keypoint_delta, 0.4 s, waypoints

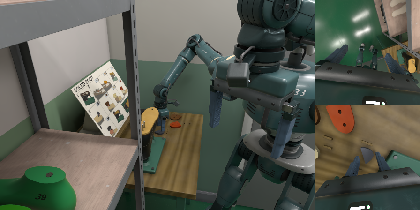R 13 689 1091, 1 100 0, 37 0 -93, 48. L 147 232 343, 0 100 0, -66 0 75, 110. Base. Camera 730, 0 45 89, 100 1 0

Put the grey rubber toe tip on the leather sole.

R502527500497500499499499500 L500500500 B500500500
